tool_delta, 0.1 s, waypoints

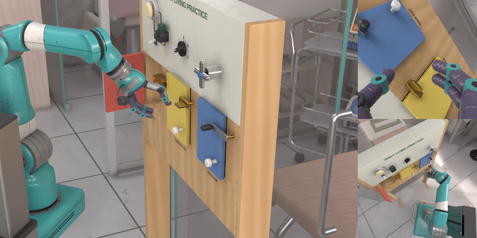R -57 600 1381, 62 77 16, -78 58 26, 43, tips 0 -34 122, 10 24 123, -10 24 123. Camera 1766, 0 42 91, 100 0 0

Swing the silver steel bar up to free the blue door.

R531469524518492496489t500504500i500497500m500497500
